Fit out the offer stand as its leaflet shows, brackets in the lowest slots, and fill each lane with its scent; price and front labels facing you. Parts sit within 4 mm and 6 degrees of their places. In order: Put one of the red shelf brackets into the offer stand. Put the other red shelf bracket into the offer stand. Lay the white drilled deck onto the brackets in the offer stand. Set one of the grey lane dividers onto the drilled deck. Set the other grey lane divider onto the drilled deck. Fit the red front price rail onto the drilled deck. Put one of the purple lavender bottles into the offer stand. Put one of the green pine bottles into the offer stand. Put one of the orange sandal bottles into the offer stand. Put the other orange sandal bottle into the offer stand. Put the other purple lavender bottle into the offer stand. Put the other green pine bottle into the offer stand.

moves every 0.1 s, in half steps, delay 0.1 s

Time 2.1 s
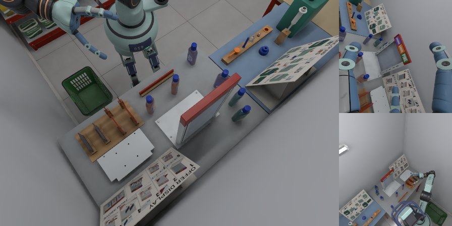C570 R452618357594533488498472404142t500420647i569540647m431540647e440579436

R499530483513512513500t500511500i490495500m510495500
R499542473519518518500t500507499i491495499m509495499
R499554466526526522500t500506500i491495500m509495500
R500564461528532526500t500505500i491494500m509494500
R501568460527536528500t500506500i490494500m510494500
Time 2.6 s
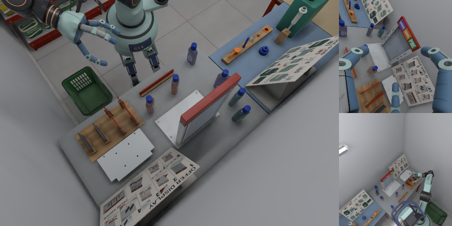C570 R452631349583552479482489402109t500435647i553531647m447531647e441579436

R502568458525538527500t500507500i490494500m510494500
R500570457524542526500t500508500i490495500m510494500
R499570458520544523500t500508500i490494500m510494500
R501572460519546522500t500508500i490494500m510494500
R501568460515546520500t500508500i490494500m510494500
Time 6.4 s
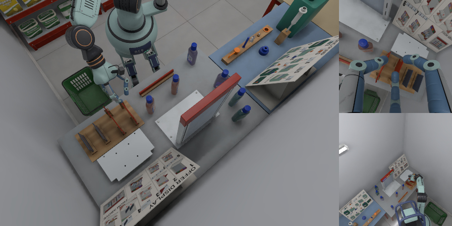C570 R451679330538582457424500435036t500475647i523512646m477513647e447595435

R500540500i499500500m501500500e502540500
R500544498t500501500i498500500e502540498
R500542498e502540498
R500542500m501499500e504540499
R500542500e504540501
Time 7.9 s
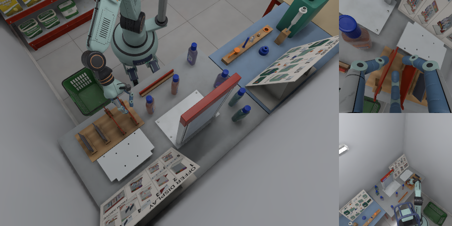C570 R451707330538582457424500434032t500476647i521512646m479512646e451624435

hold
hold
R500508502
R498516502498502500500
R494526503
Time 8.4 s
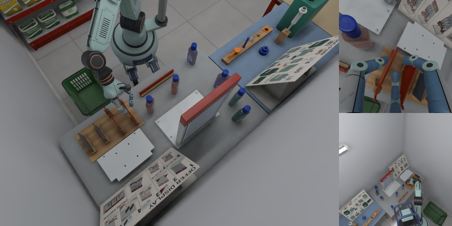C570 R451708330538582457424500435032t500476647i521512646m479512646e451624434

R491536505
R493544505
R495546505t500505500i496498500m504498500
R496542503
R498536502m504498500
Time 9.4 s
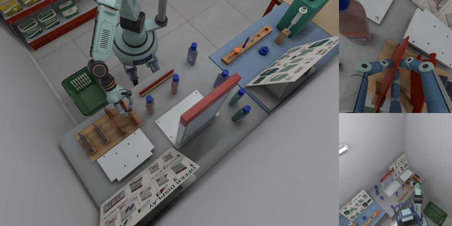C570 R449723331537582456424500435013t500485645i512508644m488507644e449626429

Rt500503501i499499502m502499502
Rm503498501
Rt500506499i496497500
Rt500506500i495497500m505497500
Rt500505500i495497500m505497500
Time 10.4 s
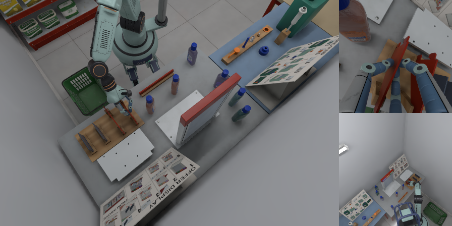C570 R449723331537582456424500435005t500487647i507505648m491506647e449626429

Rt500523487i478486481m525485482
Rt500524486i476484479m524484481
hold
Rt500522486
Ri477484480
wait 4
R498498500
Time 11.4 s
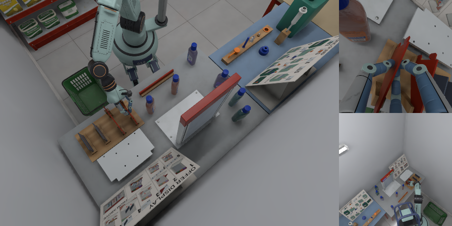C570 R449724331537582456424500435000t500491647i505505646m495505645e449626429

hold
hold
R500490500
R500480500
R500464500i478483481
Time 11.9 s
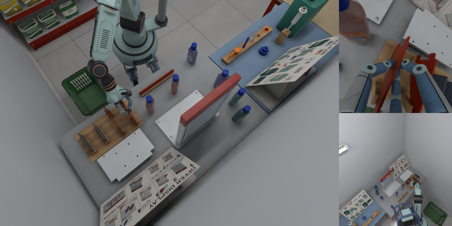C570 R449722331537582456424500435000t500491647i505505646m495505645e449625430

R504448501
R518430498
R533418496
R553416495
R575420496
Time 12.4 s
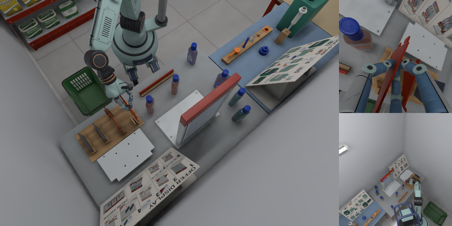C570 R456703330537582456424500435000t500491647i506505646m495505645e452622438

R593432500
R606446506498500500500
R613462517t501523486i479483482
R618474526
R617486534
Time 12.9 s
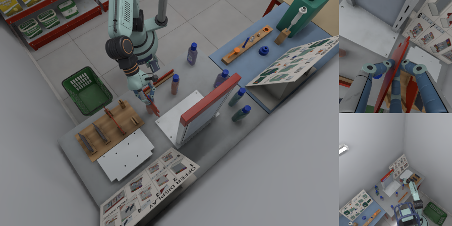C570 R485690333537582455424499435000t500491647i506505646m495505645e454620446

R614500539
R613512547
R608524551
R604538552
R598548551500498500500t501523485m522484482
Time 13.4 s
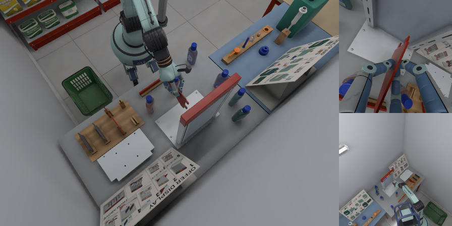C570 R515695346537581455424499435000t500491647i506505646m495505645e454620449

R592560551
R587570546
R574568534498500498500
R560562522
R543548512
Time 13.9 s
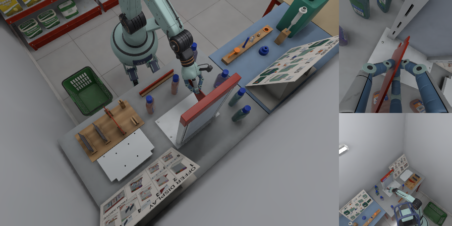C570 R537712357537581454424498435000t500491647i506504646m495505645e460622442

R526530503t501523485i480483483m521483482
R512514502t501523485
Rt501524485
Rt501524485i480483482
R498498500t501524485
Rt501524485i480483483
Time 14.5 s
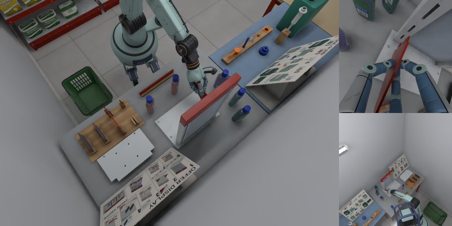C570 R541716357537581455424499435000t500491647i506504646m495505645e463624439

Rt501524485
R500498498t501524484
R505498495502498498500t501524484
R507498493504498499500t502524485
R507498493504500497500t502524485
R507498493t502524484
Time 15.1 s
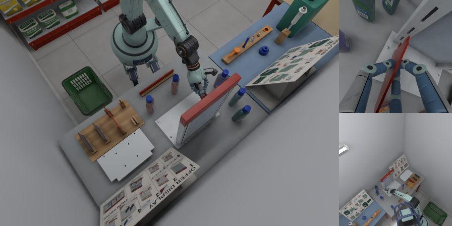C570 R542716356539582457425501434000t500491647i506504646m495505645e464624438

R507498493503500496500t502524484
R507498493t502524484m520483483
R505498493t502524484
R505498493t502524484
R505498493t502524484
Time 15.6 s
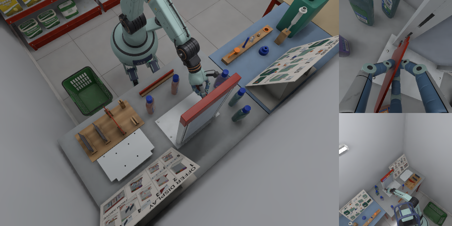C570 R544716354540581458425503434000t500491647i506504646m495505645e465625436

R507498493t502524484
R507498493t502524484
R507498493t502524484
R505498493t502524484
R505498493t502524484
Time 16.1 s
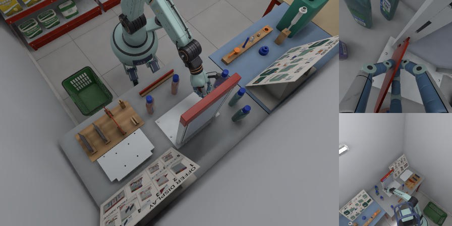C570 R546716352540581458425503434000t500491647i506504646m495505645e467626434

R507498493t502524484
R507498493t502524484
R507500493t502524484i481483484
R505500495t502524484
Rt502524484
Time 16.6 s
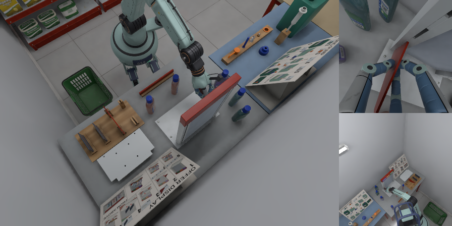C570 R547716350540582458425503434000t500491647i506504646m495505646e468627433

R500498500t502524484
Rt502524484m519483484
Rt502524484
Rt502524484
Rt502525484
Rt502525484
Rt502525484
R500504498t502525484
R500508498t502525484
R500510498t502525483
R500510498t502525483
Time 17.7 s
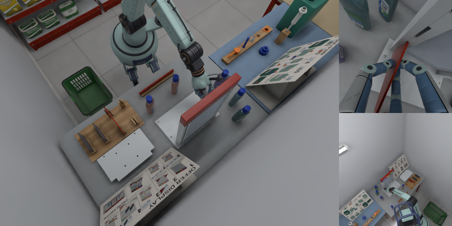C570 R547717350540581458425503434000t500491647i506504646m495505646e468627433

R500512498t502525483
R502512498t502525483
R502512498t502525483
R502512498t502525483
R500514498t502525483m518483484
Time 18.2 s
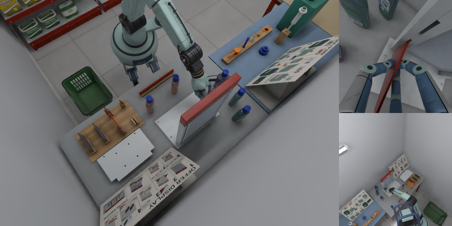C570 R547720350540581458425503434000t500491646i506505646m495505646e469628432

R500518498t502525483
R502498498t502525484i482483485
R502498498t502525484
Rt502525484
Rt503525483m518483485
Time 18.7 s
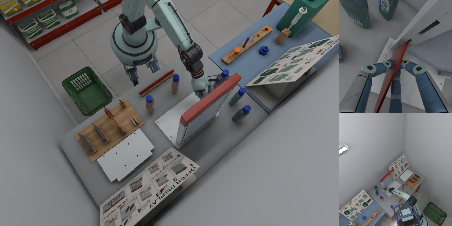C570 R547720350540581458425503434000t500491647i506504646m495505645e469628432

Rt503525483
Rt503525483
R500500500t503525483
Rt503525483
Rt503525483
Rt503525483m517483485
Rt502518489i486489490m513489490
Rt501506497i496496497m504496497
Rt500499500i501501500m499501500
Rt500497500i504501500m497501500
Rt500495500i506503500m495502500
Rt500494499i507502500m493502500
Rt500494499i506502500
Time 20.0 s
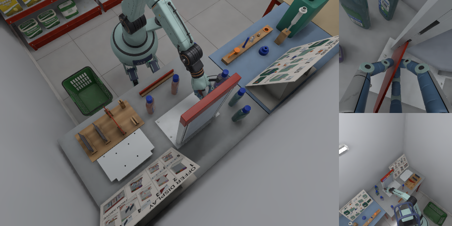C570 R547719350540581458425503434011t500485647i511507646m490507646e469628432

Rt500498500
Rm498501501
hold
Rt500501500
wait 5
R502502500
R502502500502500500500
hold
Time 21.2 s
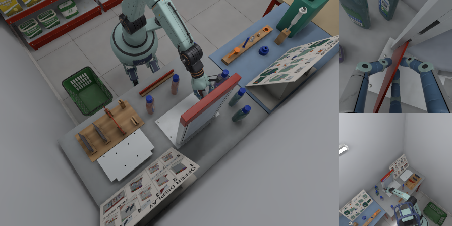C570 R548720350540581458425503434017t500483647i515509646m486509647e469628432

hold
R500498500t500499500i501500500m499500500
R498492502t500497500i502501500m497501500
R498484502
R493470505
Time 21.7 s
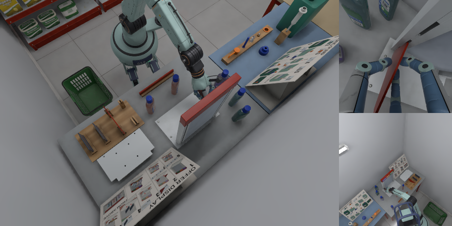C570 R547719350540582458425504434020t500482647i516509646m485509647e469627432

R485456506
R469444506
R453440502t500495500i505503500m496503500
R432440493
R413448486500500502500
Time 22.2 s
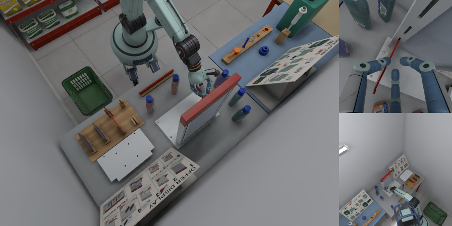C570 R539705351540582458425504434026t500478647i518510646m482511647e460623440

R398460478
R389470471
R387478467500500502500
R385484467
R386490465
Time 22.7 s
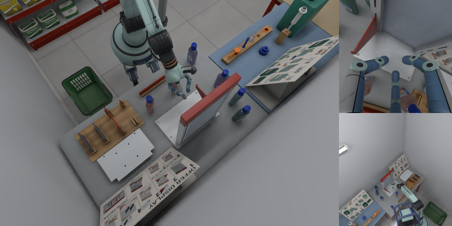C570 R510696343540582458425503434033t500476647i521512647m479512647e454620448

R386496463
R384500462
R384504462497502504500
R384508462
R386514463
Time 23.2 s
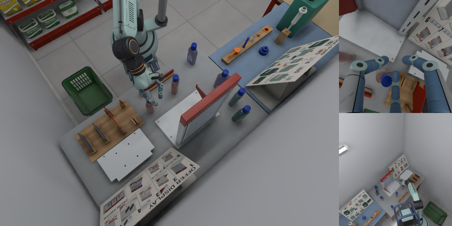C570 R479695333539581457425501434033t500476647i521512647m479512647e454621443

R384518462
R386524463500500502500
R392534465
R400540466
R415544472
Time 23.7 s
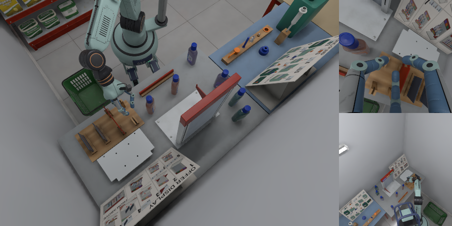C570 R448702323539582457425501434033t500476647i521512647m479512647e448626428

R432544479498502502500
R453536486
R473526492
R488514496500500502500
hold
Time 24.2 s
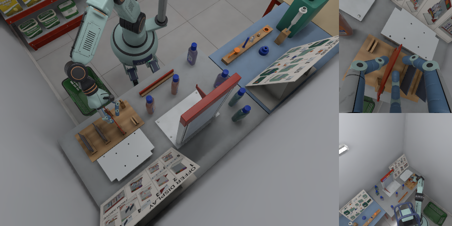C570 R434711319538582456424500435033t500476647i521512647m479512647e443629421

hold
hold
R500506500
R498510500
R498516498
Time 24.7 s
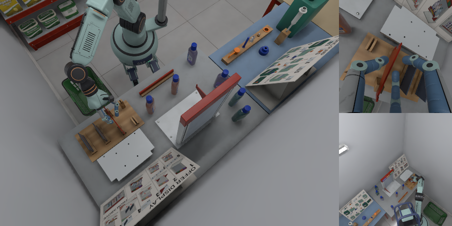C570 R434712319537582456424500435033t500476647i521512647m479512647e443630421

R498524500502502500500
R498530500
R498534498t500505500i496498500m504497500
R498530498
R500524500i496498500
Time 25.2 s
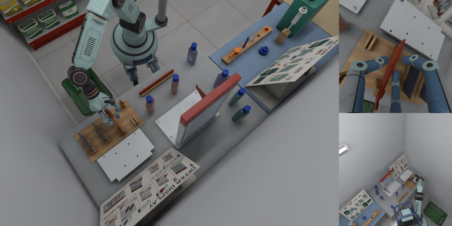C570 R434719318537582457424500435029t500478647i520512647m480511647e442631418

R500518502t500504499i496497499m505497498
R500512500t500509496i489493495m512493494
R500506500t500501500i499500500m501500500
Rt500498501m497502501
hold
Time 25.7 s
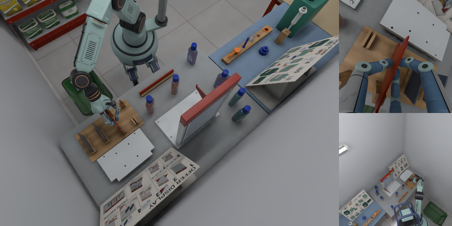C570 R434723319537582457424500435013t500485645i513507645m488507644e442632417

Rt500503501i498499501m502499501
Rm503498501
Rt500505500
Rt500505500i496497500m504497500
Rt500505500i496497500m505497500
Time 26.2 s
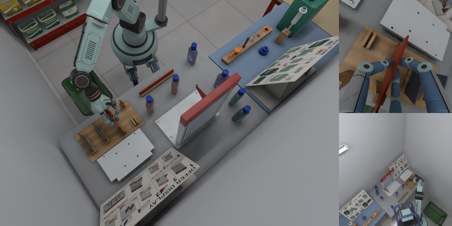C570 R434723319537582457424500435012t500487647i512508646m487507647e442632417

Rt500505500i496497500m505497500
Rt500500499i495497500m501500500
Rt500500499i495497499
Ri494496499m499500499
Rt500506498i495496497m507495497
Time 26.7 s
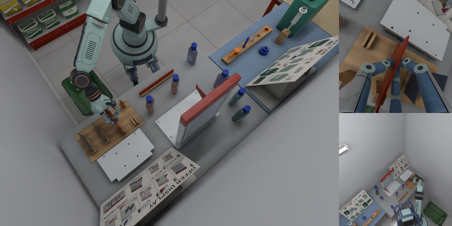C570 R434723319537582457424500435006t500488647i508505647m490506647e442632417

Rt500515493i487491490m517490490
Rt500522487i479486482m524485482
Rt500523486i477485480m523485481
Rm524485481
Rm523485481
hold
Rt500521487i477485480
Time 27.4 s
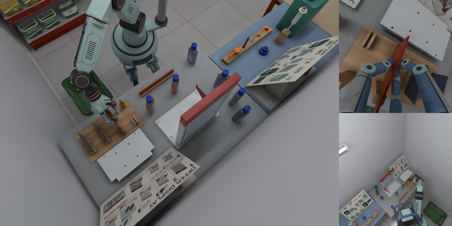C570 R434723319537582457424500435000t500490646i505504646m495504645e442632417

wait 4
R498496500
hold
hold
hold
R500492502
R502484502
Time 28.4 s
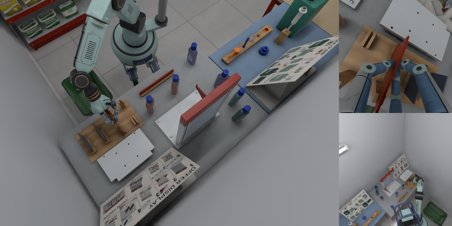C570 R433722319537582457424500435000t500490646i505504646m495504645e442632417

R504470501
R510458499
R527450496
R547446494
R570452489
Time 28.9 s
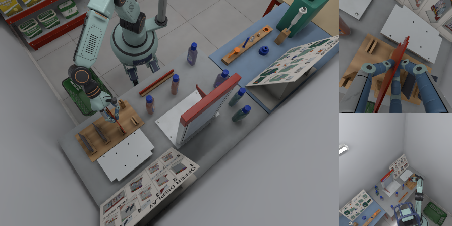C570 R439711318537582457424500435000t500490646i505504646m495504645e445629422

R588462488
R603476487
R612490489
R614502493498500498500
R613512497
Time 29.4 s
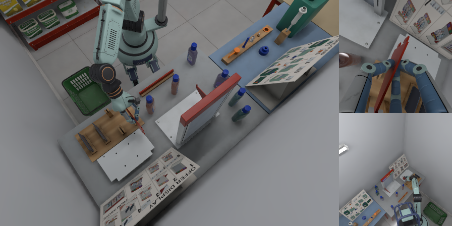C570 R467706315537582456424500435000t500490646i505504646m495504645e452628425

R612522507
R607528512
R591526516
R575526516
R553520513
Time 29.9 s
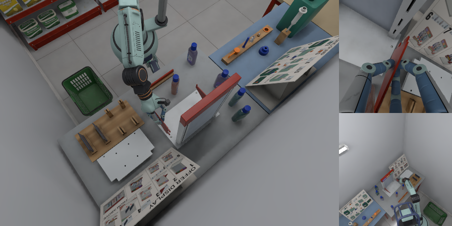C570 R494713318537582456424500435000t500490646i505504646m495504645e458628425

R533516510
R515508506
hold
hold
hold
R500498498
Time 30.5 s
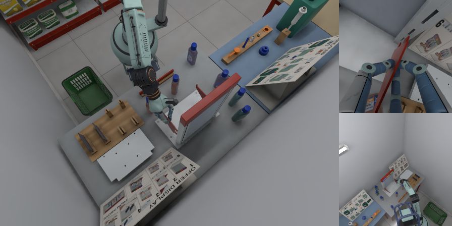C570 R499716319537582456424500435000t500490646i505504646m495504645e459629425

R501498494502500498500
R501498492503498496500
R501498490503498496500
R503498490
R505498493
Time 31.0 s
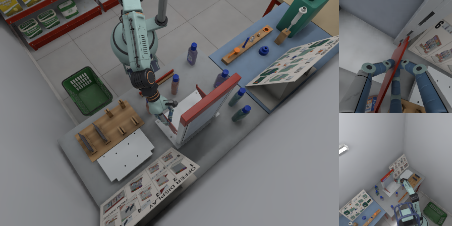C570 R499716317539582458424503435000t500490646i505504646m495504645e459630422

R507498493
R507498493
R507498493
R505498493
R505498493
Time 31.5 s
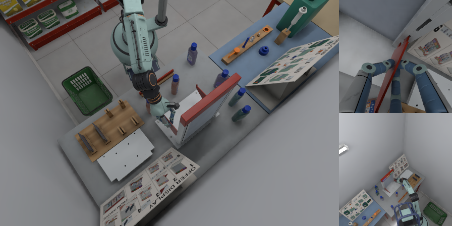C570 R501716315539582458424503435000t500490646i505504646m495504645e460631420

R507498493
R507498493
R507498493
R507498493
R507498493
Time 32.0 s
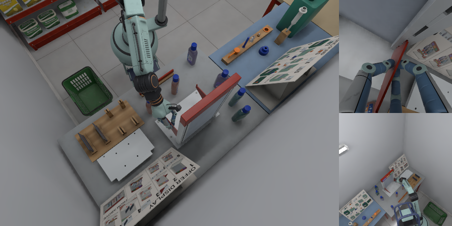C570 R503716312539582458424503435000t500490646i505504646m495504645e461633418

R505498495
R500498500
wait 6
R500502500
R500506498
R500510498
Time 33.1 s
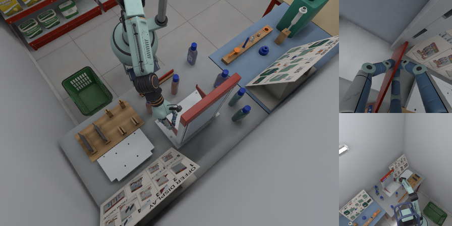C570 R503716312539582458424503435000t500490646i505504646m495504645e461633418

R502510498
R502510498
R500510498
R500512498
R502512498
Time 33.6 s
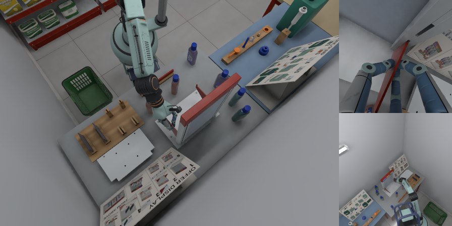C570 R503719312540582458425503434000t500490646i505504645m495504645e461634417

R502512498
R502516498
R500500498
R502498498
hold
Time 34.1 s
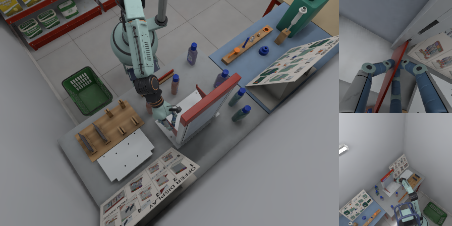C570 R503719312540582458424503435000t500490646i505504645m495504645e461633417

hold
hold
hold
R500498500
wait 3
R500500500t500518490i480487484m520487485
Rt500508496i491494494m509494494
Rt500499500i501500500m499500500
Rt500497500i503501500m497501500
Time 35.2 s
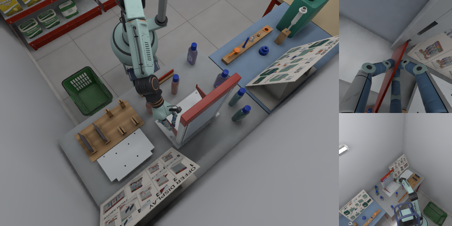C570 R503719312539582458424503435001t500489647i506505646m494505646e461633417

Rt500496500i505502500m495502500
Rt500495499i507503500m493502500
Rt500495500i507503501m493502501
Rt500498500i505502501
hold
